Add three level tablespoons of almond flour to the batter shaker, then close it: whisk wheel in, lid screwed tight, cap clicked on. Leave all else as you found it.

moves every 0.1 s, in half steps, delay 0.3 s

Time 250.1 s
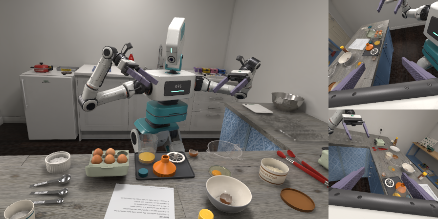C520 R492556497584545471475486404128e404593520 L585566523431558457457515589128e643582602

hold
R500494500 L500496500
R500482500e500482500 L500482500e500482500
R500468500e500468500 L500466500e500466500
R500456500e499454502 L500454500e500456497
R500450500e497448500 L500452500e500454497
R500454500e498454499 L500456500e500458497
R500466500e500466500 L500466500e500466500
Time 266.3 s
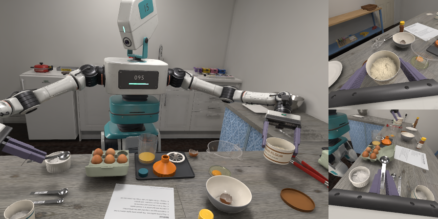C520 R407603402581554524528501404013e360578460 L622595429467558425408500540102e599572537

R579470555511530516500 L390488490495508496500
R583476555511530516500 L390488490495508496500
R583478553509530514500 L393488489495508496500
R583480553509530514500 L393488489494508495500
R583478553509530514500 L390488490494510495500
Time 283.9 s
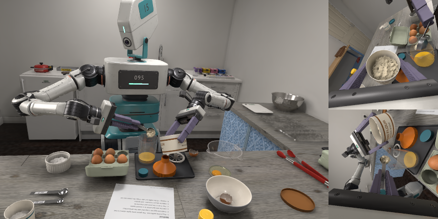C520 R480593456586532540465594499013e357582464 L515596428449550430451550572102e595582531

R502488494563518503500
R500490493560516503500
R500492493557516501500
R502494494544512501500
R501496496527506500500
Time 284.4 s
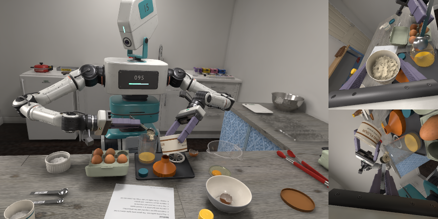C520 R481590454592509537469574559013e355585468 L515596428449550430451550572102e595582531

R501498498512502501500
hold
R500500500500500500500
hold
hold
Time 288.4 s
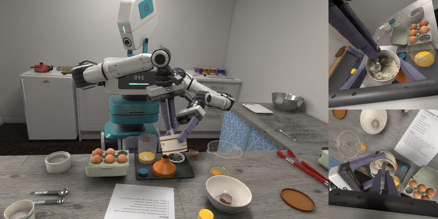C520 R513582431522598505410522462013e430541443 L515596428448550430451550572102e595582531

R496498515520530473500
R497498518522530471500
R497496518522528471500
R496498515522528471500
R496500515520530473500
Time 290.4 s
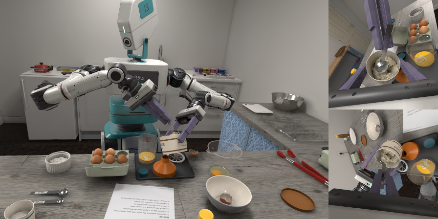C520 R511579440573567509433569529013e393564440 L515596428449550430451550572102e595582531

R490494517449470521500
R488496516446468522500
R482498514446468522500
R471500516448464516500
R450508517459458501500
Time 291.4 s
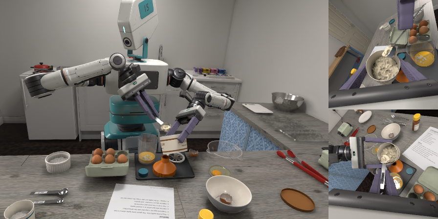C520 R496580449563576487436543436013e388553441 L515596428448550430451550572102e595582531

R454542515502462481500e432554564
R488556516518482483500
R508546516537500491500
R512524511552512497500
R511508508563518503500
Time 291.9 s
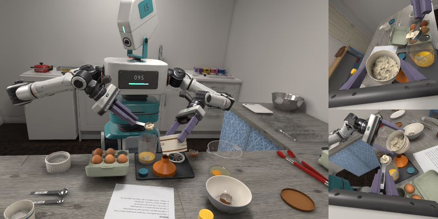C520 R477590453577562514477547415013e356569460 L515596428449550430451550572102e595582531

R508500506570522503500
R505496504573522503500
R503494502573522503500
R504494501572520501500
R504492498569520502500
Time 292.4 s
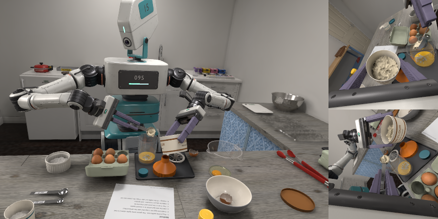C520 R480595456582547533469585457013e357576462 L515596428449550430451550572102e595582531

R502490497566518502500
R504488495564518501500
R502488494564518501500
R502488494563518503500
R502490494560518503500
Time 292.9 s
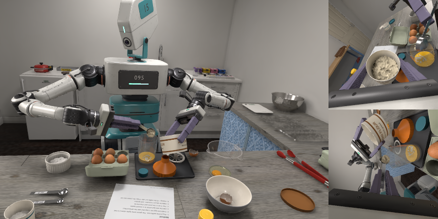C520 R481592455588523541465590525013e356581465 L515596428449550430451550572102e595582531

R500490493556516502500
R500494493544512501500
R501496496527508500500
R501498498513502500500
hold
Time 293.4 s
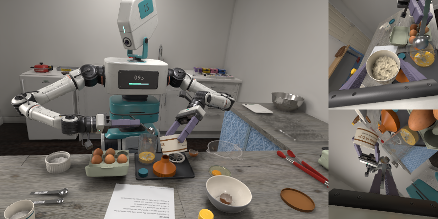C520 R481589453594503533472560575013e353584469 L515596428449550430451550572102e595582531

R500500500500500500500
hold
hold
R499498502490498500500
R496494502478494499500
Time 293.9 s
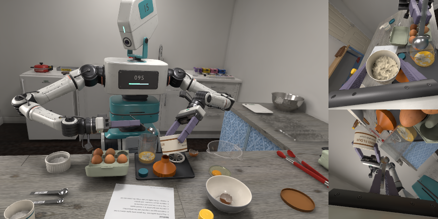C520 R481589453595500531474553581013e353584470 L515596428449550430451550572102e595582531

R492486504458488499500
R490482507440482497500
R485480506422478497500
R484482505412476497500
R484488505407474497500e500466483
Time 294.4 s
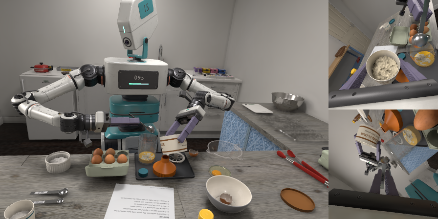C520 R480587454593507536469571564013e353583469 L515596428449550430451550572102e595582531

R485498504407474497500
R488504499406474499500
R496504495409476504500
R516496492423486519500
R540486490438500536500
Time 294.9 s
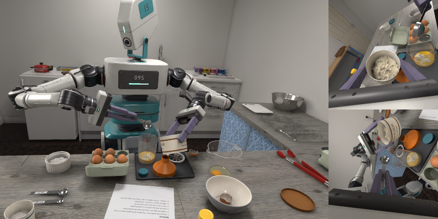C520 R476584455584539538466592480013e354575464 L515596428449550430451550572102e595582531

R565476487454514548500
R580472483465524553500
R586472482469528554500
R585476484473530552500
R570492483488534539500
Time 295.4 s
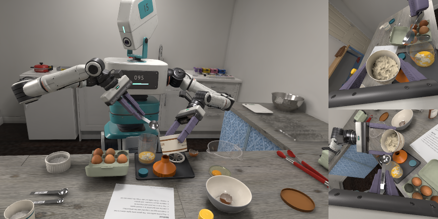C520 R486581452563578507445550433013e370562449 L515596428449550430451550572102e595582531

R548512479505538524500
R524528475520538507500
R509536474526534495500
R505538474522524491500
R509532472514512495500
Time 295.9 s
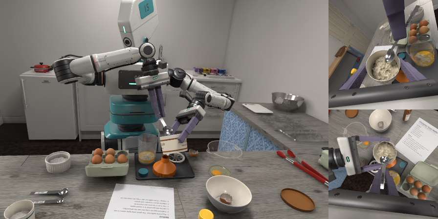C520 R504580447527595484414516452013e415537441 L515596428449550430451550572102e595582531

R513526470
R514522468503502500500
R513506467506502499500
R513490467511504498500
R513484472515514494500
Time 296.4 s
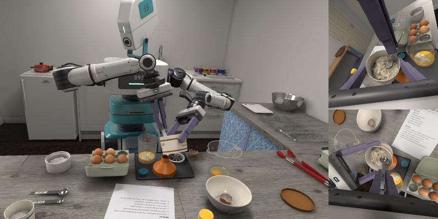C520 R507588439529596494409525469013e415544439 L515596428449550430451550572102e595582531

R516484479516524489500
R514482485514526488500
R510480493510522487500
R505478506507516488500
R500476517504512488500
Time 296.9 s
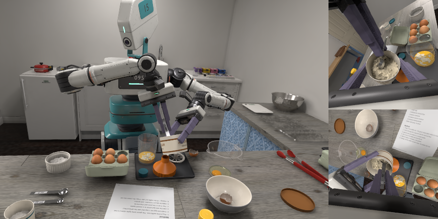C520 R510585431534594502407534484013e417546439 L515596428449550430451550572102e595582531

R498482523510512480500
R501490526519514472500
R501494526523518467500
R500494527524518465500
R500496523520514473500
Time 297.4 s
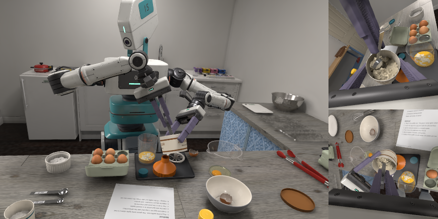C520 R511580435549587504413549502013e410548439 L515596428448550430451550572102e595582531

R501498516514510481500
R501498508508506489500
hold
hold
hold
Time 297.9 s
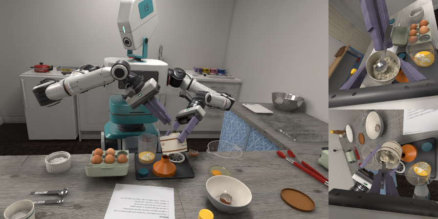C520 R511579440570571510429566523013e396560439 L515596428449550430451550572102e595582531

hold
hold
hold
hold
hold
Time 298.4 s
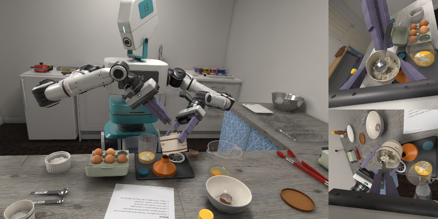C520 R511579440570570511429567524013e395561440 L515596428449550430451550572102e595582531

hold
hold
hold
R498500503490496503500
R497498508481490506500
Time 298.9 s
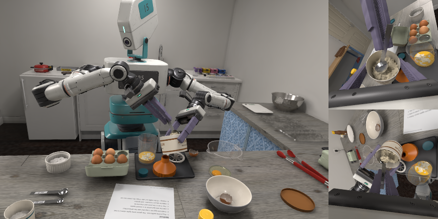C520 R511579440570570511429567524013e395561440 L515596428449550430451550572102e595582531

R495496514469482512500
R492496517455476516500
R490496517447472520500
R487496518446470522500
R478498516447468517500
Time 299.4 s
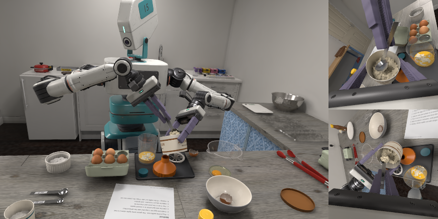C520 R510579442565576504424565504013e396557439 L515596428449550430451550572102e595582531

R465502516451464508500
R440510517464456495500
R421518518475450486500e371546528
R411522518483446482500
R414524518486444479500
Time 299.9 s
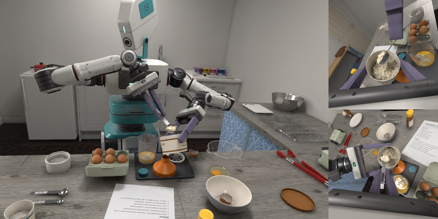C520 R504578447557580483424543451013e398547439 L515596428448550430451550572102e595582531

R418524516486444479500
R425528513488448479500e404550580
R462546517503466482500e450554553
R500560517522488487500
R514544515542504494500
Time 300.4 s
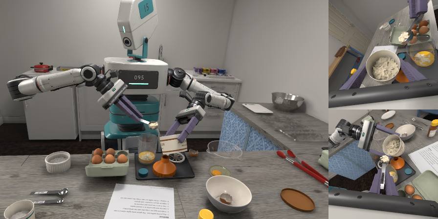C520 R480585452574567504467542415013e361562455 L515596428448550430451550572102e595582531

R512518511556514499500
R508502506566520502500
R505498504570522503500
R505496504572522501500
R503494502572522501500
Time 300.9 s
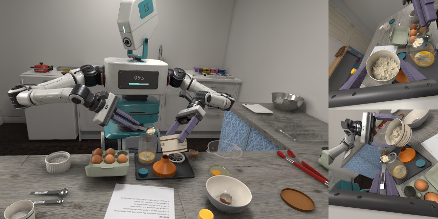C520 R479595456580554527474571435013e356573462 L515596428449550430451550572102e595582531

R503492500570520503500
R504492498569518502500
R505490496564518501500
R504488495563518503500
R502488494563518503500
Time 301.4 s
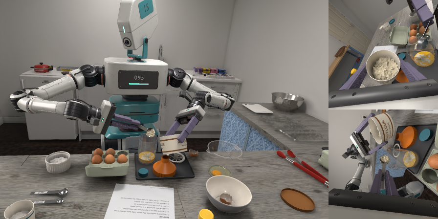C520 R480593456586532540465594501013e356578463 L515596428449550430451550572102e595582531

R502490494562518501500
R502490494560518500500
R502490494556516502500
R500494493542510501500
R501498496527506500500
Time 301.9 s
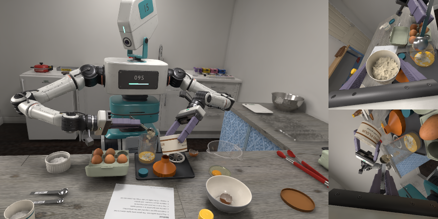C520 R481590454592509537469574560013e354581467 L515596428449550430451550572102e595582531

R501498498513504500500
hold
hold
hold
R497498500492498501500 L515492496503496502500
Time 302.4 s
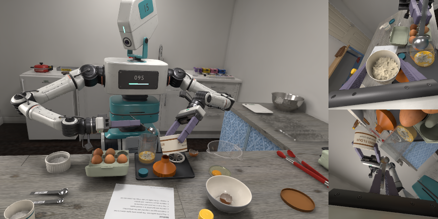C520 R481589453595500531474553581013e352583470 L515596428449550430451550572102e595582531

R496494502480494500500 L535484494508488506500
R494488505463488499500 L563472490514480511500
R491484506447484497500 L584464485521472516500
R486482505430480497500 L598460484522468517500
R482482504417478497500e503468482 L602462484521468516500
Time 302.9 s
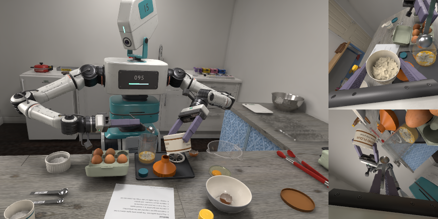C520 R481588454594503534471561573013e352582469 L520594427451551430445544571102e596581532

R464484498412476497500e493462492 L604470488519472514500
R442490491412476497500 L606478492518476513500
R420496483412476497500 L608484496514480511500
R406500475414474495500 L606492502511484508500
R402504464419474494500 L606500505508486506500
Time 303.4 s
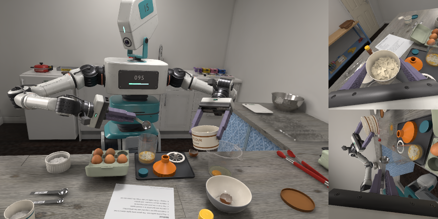C520 R474584454587530540465593506013e353575466 L548584423462559429422521559102e599573536

R407510455429474494500 L607508508506490505500
R414518445442476491500 L607510511504492505500
R420524440453476489500 L607510511504492505500
R425526433460476490500 L606512510505492504500
R429528429463476489500 L606510510503492502500
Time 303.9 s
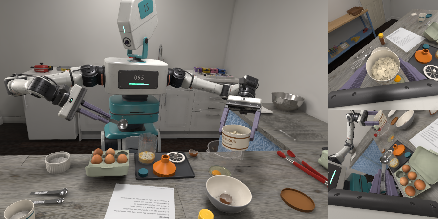C520 R449585444581552528478571433013e342565476 L578583425466563430414509550102e600570541

R431528428464476488500 L606512510505492504500
R430528430464476488500 L604514511505492504500
R431528428466476489500e527518465 L597524511505494504500
R433526427466476489500 L587540508503494502500
R434530425464478488500 L562560504502494501500
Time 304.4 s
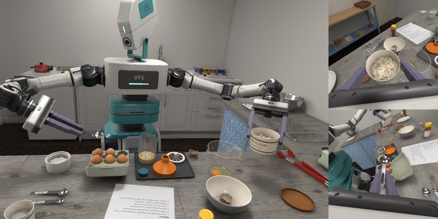C520 R428592425581553526503542409013e343567476 L607587428468564430410503544102e600569541

R439538429466478489500 L535576504502496501500
R451552443473482492500 L514584501
R467568460481488496500 L504586501
R482580477488494499500 L500576500
R494584491496496499500 L500560500
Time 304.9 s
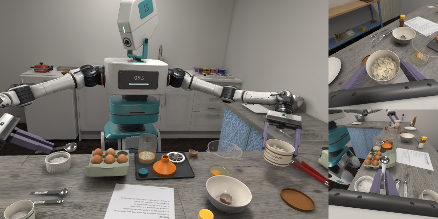C520 R409600406581552527526509404013e353572464 L624602430469564430409500541102e599571534

R500576497 L500544500
R500566500499500502500 L500530500501498498500
R500550500 L499522502
R500534500 L499516502
R500526500 L500508500
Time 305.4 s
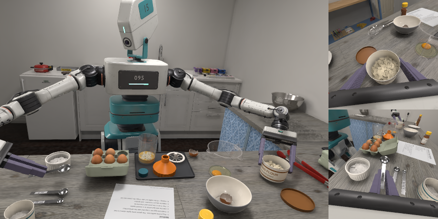C520 R406621402581552527531502405013e363578457 L625620429469565430408500540102e597578534

R500522500
R500512500 L500500500
hold
hold
hold
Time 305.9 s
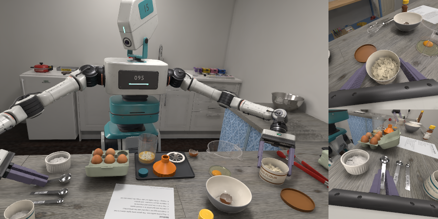C520 R406630402580553527531502405013e366581456 L624622429470565430408500540102e597579535

R500500500500500500519 L500500500500502500526
hold
L500500500500500500500
hold
hold
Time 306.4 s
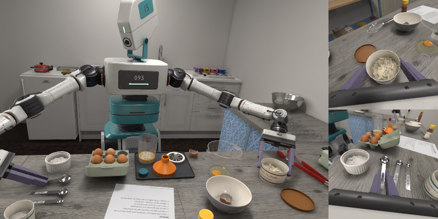C520 R406630402580553527531502405013e366581456 L624622430469565430409500540102e597579534

hold
R500492500 L500492500
R500480500 L500476500
R500456500 L500448500
R500430500 L500418500
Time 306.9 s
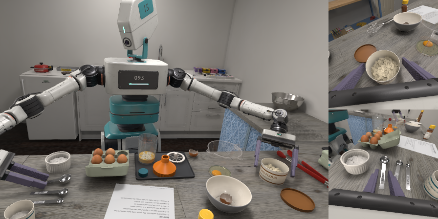C520 R406630402580553527531502405032e366581456 L624622430469565430408500540128e597579534

R509418504496494505510 L492404504503500500496
R523420512489486512500 L475402506504498501500
R534434518484480518523 L450420513508496499481
R539450522482474521500 L416448522514494495500
R543460523480472523515 L392470526518492493474
